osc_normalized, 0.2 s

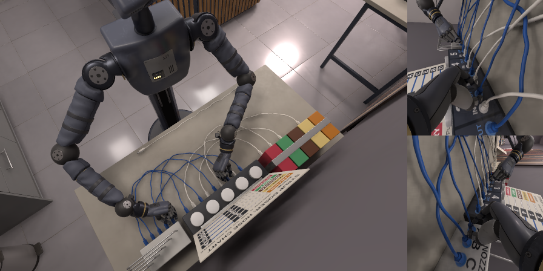R 620 -280 920, 75 9 -65, -13 99 0, 10, tips 17 30 124, 15 65 126, 7 45 64, -10 43 57, -22 42 51. L 592 34 921, 74 7 -67, -10 99 0, 11, tips 16 -28 124, 16 -63 125, 7 -45 64, -10 -43 57, -22 -41 52. Base. Camera 717 -152 1937, -34 18 -92, 52 85 -2

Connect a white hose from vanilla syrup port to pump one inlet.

[-0.059, -0.003, 0.097, -0.007, -0.059, -0.068, 0.72, 0.000, 0.000, 0.000, 0.000, 0.000, 0.000, 0.000, -0.005, 0.019, -0.002, -0.006, 0.018, 0.003, -0.004, 0.013, -0.070, 0.019, 0.096, 0.004, 0.006, 0.014, 0.72, 0.000, 0.000, 0.000, -0.001, -0.006, 0.000, -0.003, 0.005, 0.019, 0.000, 0.010, 0.026, 0.002, 0.009, 0.022, 0.000, 0.000, 0.000]
